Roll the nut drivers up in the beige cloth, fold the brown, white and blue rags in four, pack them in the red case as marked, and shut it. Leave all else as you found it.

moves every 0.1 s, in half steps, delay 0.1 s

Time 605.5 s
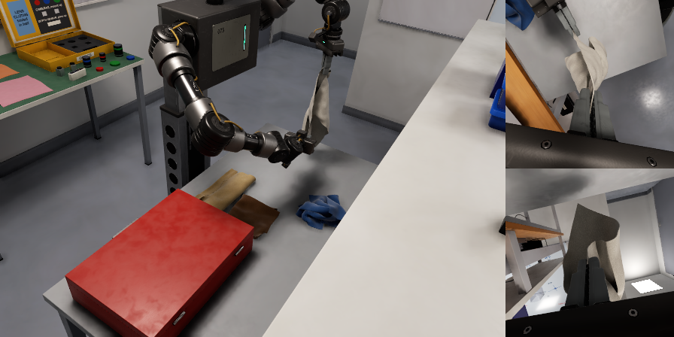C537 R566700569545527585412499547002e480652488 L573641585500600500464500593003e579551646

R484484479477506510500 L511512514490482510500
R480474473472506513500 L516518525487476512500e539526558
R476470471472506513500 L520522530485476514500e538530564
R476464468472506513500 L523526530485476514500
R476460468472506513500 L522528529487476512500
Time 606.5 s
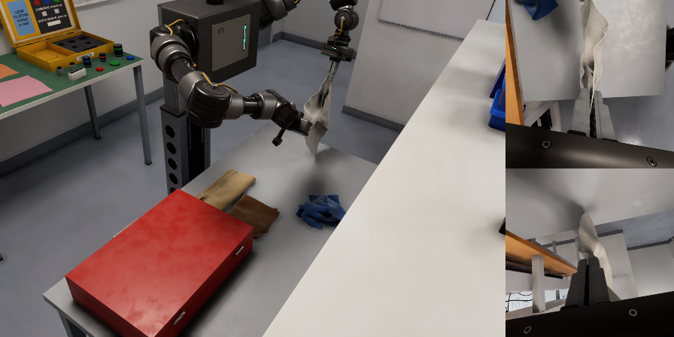C537 R557685557543566562416503555002e478621479 L581652595484596477433507574003e595567673

R492458489479500516500 L514530515483486520500
R493456488479502516500 L514530515483486520500
R493456490479502516500 L514532515482486519500
R494454492481502514500 L511534512483486518500
R492452493481502514500 L507536510484486519500
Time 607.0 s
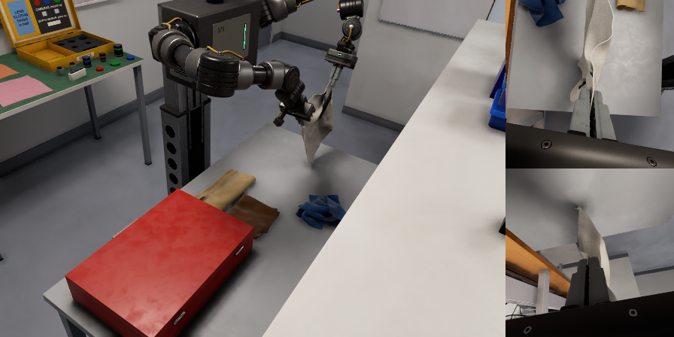C537 R555674553534581548417502555002e483601483 L585659599472588461424505564003e600582688

R494454492479502516500 L505538506484488519500
R495452494479500516500 L503540500482488519500
R500448500479500516500 L499548496477492520500
R505446506481500514500 L494554492474496519500e503578530
R508442514479500516500 L489562486473498518500e504584522
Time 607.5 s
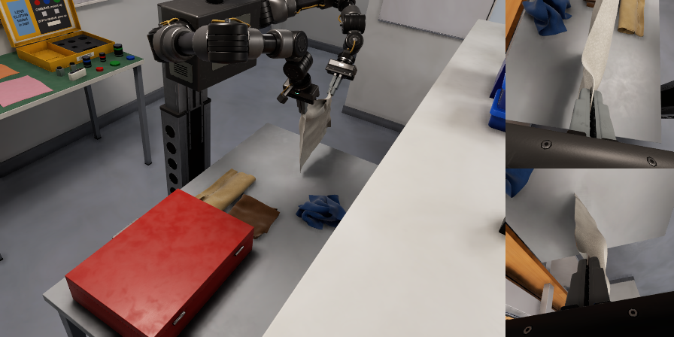C537 R554662552523591533417501556002e489584492 L586670600463575445417501556003e601597699

R512442519478500514500 L487564480472500519500
R514448522480500513500 L485562476472500519500
R514458522480500513500 L481560474473500518500
R514470522484500512500 L476556468476500515500
R517476522489500508500 L474554462480500513500
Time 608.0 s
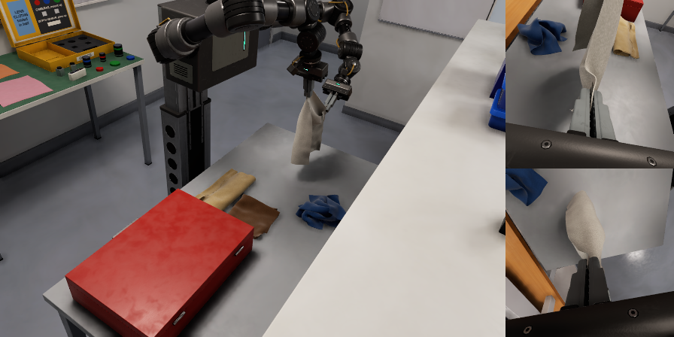C537 R557649557511598516417500556002e498568511 L583686595453553430417500556003e603617700

R517480522489500506500 L469552456483498510500
R516484521489500506500 L466548451484498509500
R512488519491500504500 L469538456484500509500
R509490516492500506500 L475528466486500511500
R504492509495500504500 L486514481490500507500
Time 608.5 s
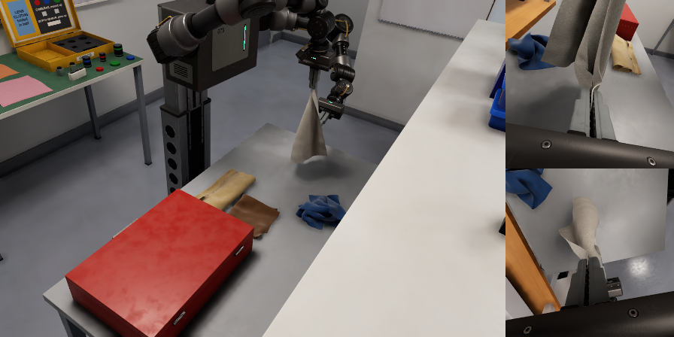C537 R561644562505600506417501556002e504563526 L576698585448536422417500556003e604633691

L491506492
L498502497
hold
hold
hold
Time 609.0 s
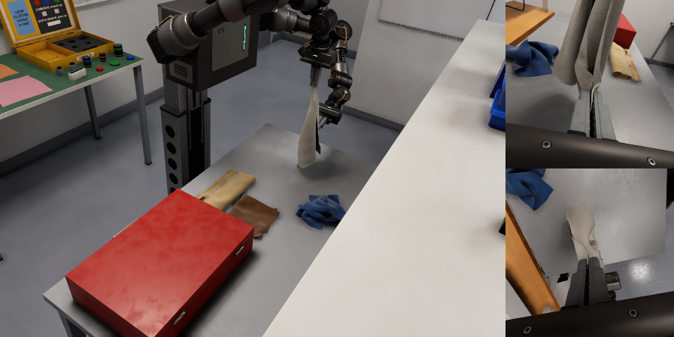C537 R561644563503600504417500556002e505562529 L574699582447530421417500555003e603637689

L500500500500500500500
hold
hold
hold
L498502501502500499510
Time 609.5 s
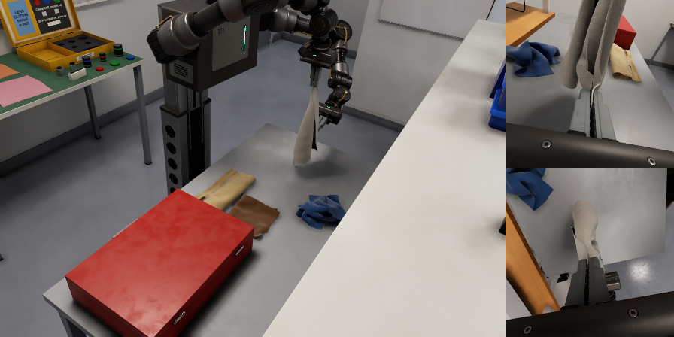C537 R561644563503600504417500556002e505562529 L574699582447529420417500555003e603637689

L498502501502500499508
hold
hold
L499498498500502500511
hold
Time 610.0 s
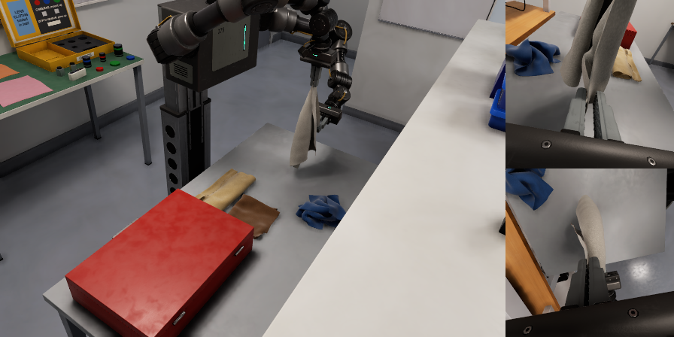C537 R561643563503600504417500556002e505562529 L574699582448530420416500555011e603637689

hold
hold
hold
hold
L499498498500500500512
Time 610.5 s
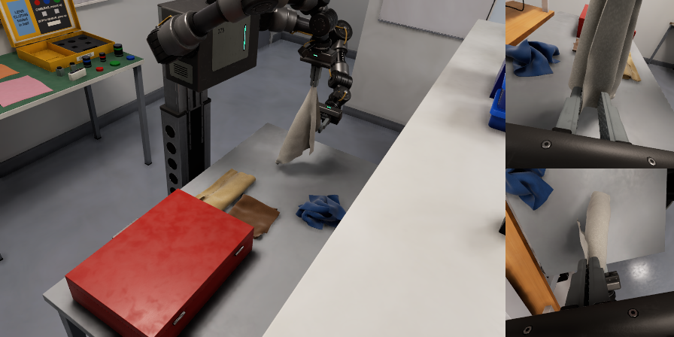C537 R561643563503600504417500556002e505562529 L574699582447530421417500556022e603637689

hold
L500500500500500500511
L500500500
hold
hold
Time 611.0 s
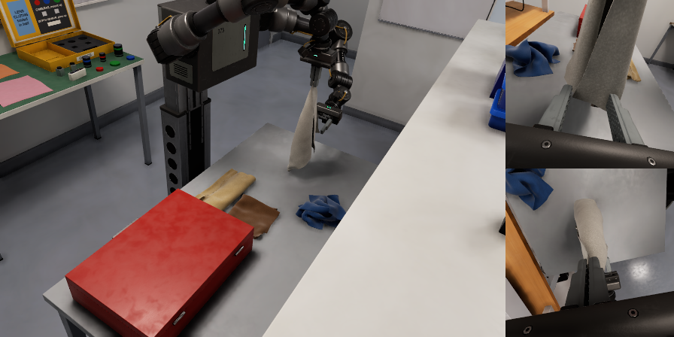C537 R561643563503600504417500556002e505562529 L574699582447530421417500556045e603637689

hold
hold
hold
hold
hold
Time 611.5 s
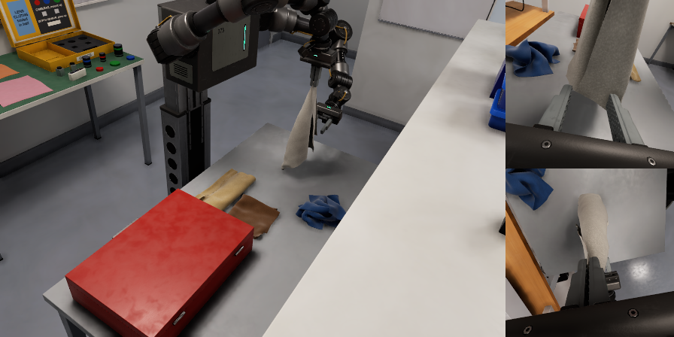C537 R561643563503600504417500556002e505562529 L574699582447530421417500556045e603637689

hold
hold
hold
hold
hold
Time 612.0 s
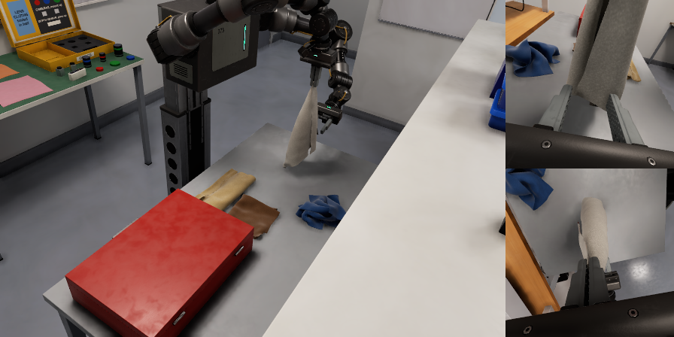C537 R561643563503600504417500556002e505562529 L574699582447530421417500556045e603637689

hold
hold
hold
hold
hold
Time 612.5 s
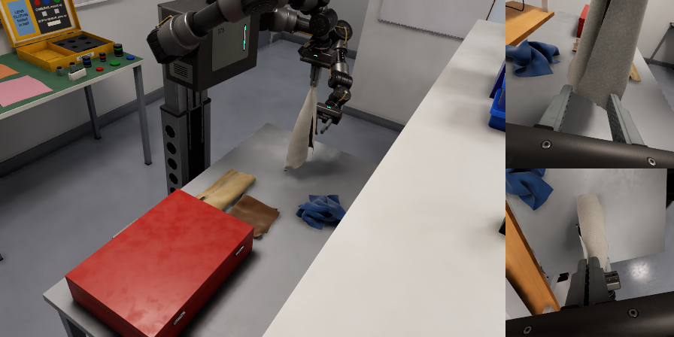C537 R561643563503600504417500556002e505562529 L574699582447530421417500556045e603637689

hold
hold
hold
hold
hold
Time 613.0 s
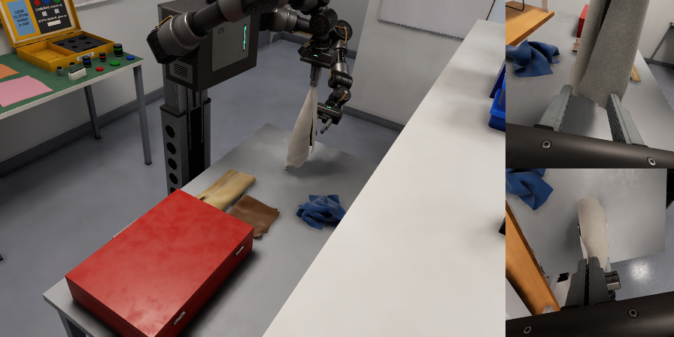C537 R561643563503600504417500556002e505562529 L574699582447530421417500556045e603637689

hold
hold
hold
hold
hold
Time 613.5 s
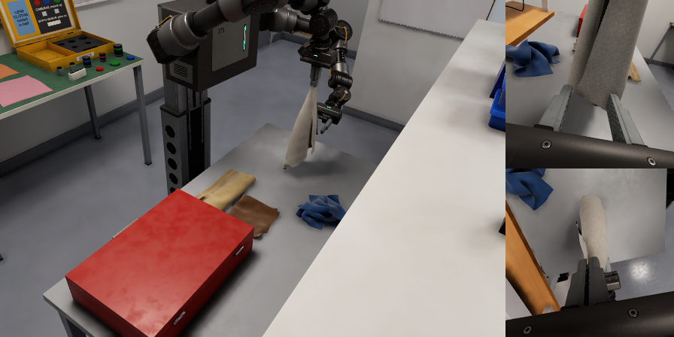C537 R561643563503600504417500556002e505562529 L574699582447530421417500556045e603637689

hold
R499498498500490500500 L505500506500502500500
R500496497500482500500 L511500514500506500500
R500492497499476498500 L516500521500508500500
R500492497499476498500 L519500526500508500503
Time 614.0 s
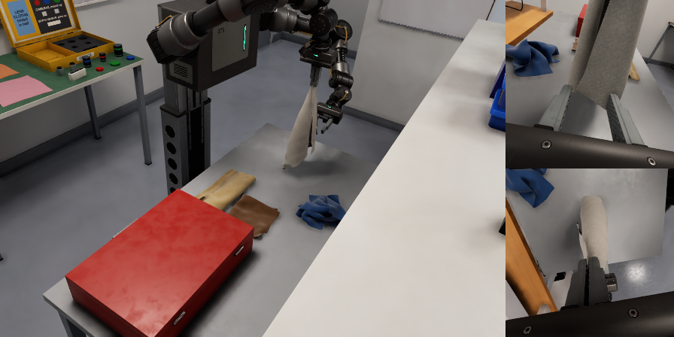C537 R561643563503600504415500552002e505562529 L575699583446530421417500556045e603637689

R499490496499476498500 L520500527500508500500
R499490496500476500500 L523498528498508501500
R499490496500476500500 L521498524498508501500
R501492494500474500500 L517498522498510501500
R502494496499474498500 L512498516500510500500
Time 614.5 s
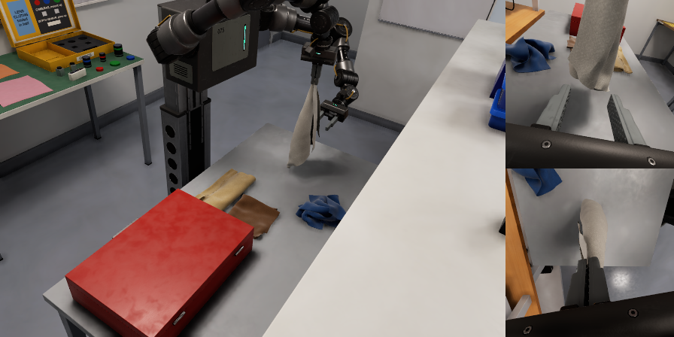C537 R561641562503600504405501531002e504559530 L581699590440529425422500563048e603635691

R502496496499476498500 L508500511501508502503
R500496497499476498500 L502500506498508501500
R499496496500476500500 L497500502498508501500
R502498496498476501500 L496502501498508501500
R504498495498476501500 L496502501500508500500
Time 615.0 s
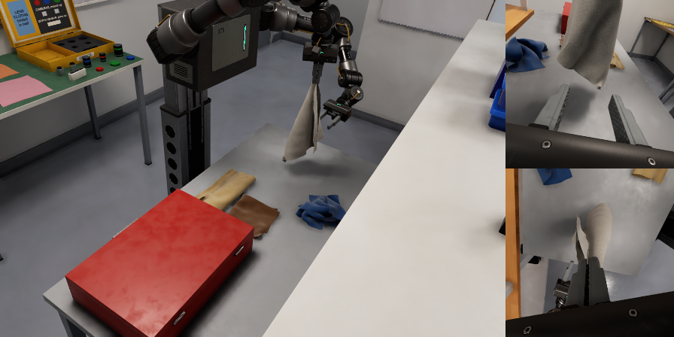C537 R562640561503600504400502509002e503558531 L582699593434528430427500569051e604634690

R502498496498476501500 L496504501500510500500
R502498496497476500500 L494504502498510501504
R504498495497476500500 L493506500498508501500
R504498495500476500500 L493506500500508500504
R502500496500476500500 L494506502500508500500
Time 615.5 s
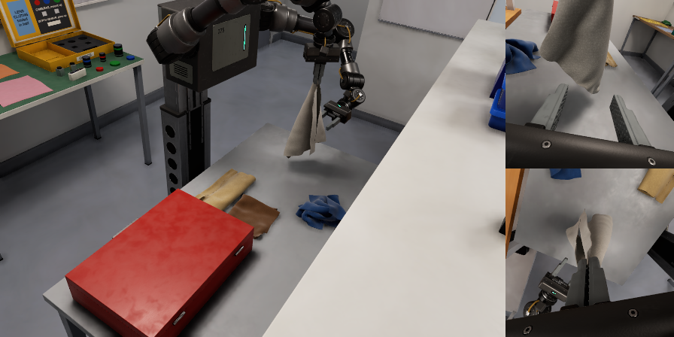C537 R563639560501600502401502488002e503556534 L581700593429527435433500574055e605635686

R504500495497474500500 L496506501498508501500
R504498495497474500500 L494506499500508503500
R503498498498476501500 L493506500498510501503
R503498498498476501500 L494506502500510500500
R502500496498476501500 L494504502500510500500
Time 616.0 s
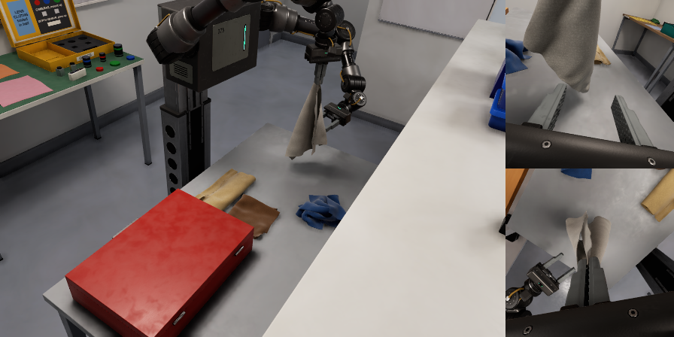C537 R564639559501600502406501466002e503555536 L580702593424526440438500579059e605636682

R502500496497476500500 L496502501500508500500
R500500497497476500500 L496502501498508501500
hold
R498498501500494500500
hold
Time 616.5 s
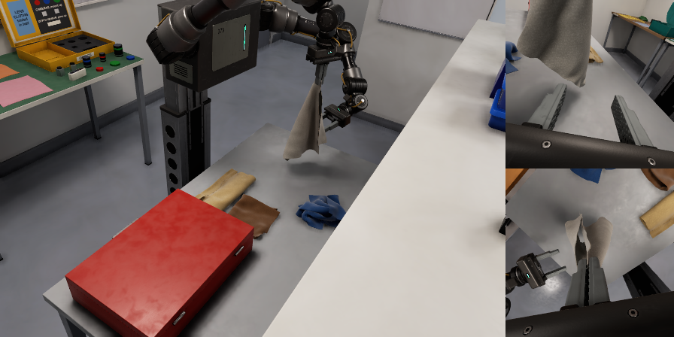C537 R564639558500600500414500450002e503554539 L579702594420525446444500583059e606636678

hold
hold
hold
hold
hold
